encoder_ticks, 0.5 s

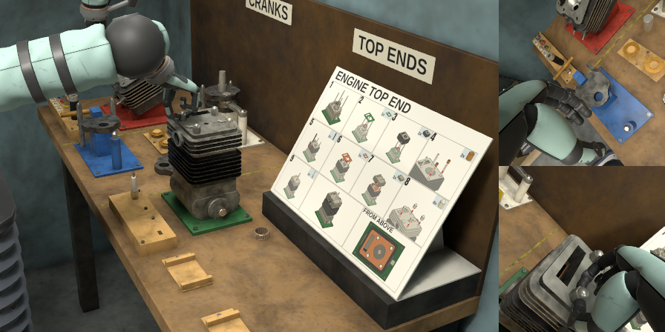R joints 105 43 -90 102 87 -85 115, 544 -34 992, 1 0 -100, 100 -2 1, 4, tips 10 27 91, 16 49 92, 6 38 53. L joints 120 73 -104 112 -107 104 -67, 455 231 1047, -1 -42 -91, 0 -91 42, 32, tips 13 -16 105, 20 -61 105, 5 -62 105. Torso joints 238. Base. Camera 96 -1165 1477, 42 79 -44, 89 -46 2
3244,2538,1021,3208,3033,1086,3359,4,10,27,91,16,49,92,6,38,53,3408,2884,867,3320,836,3233,1285,32,13,-16,105,20,-61,105,5,-62,105,238,0,0,2048

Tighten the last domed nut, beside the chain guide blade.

3245,2536,1021,3206,3035,1083,3362,12,10,21,91,15,55,92,6,38,53,3408,2884,867,3319,836,3233,1285,33,12,-16,105,20,-61,106,5,-62,105,238,0,0,2048
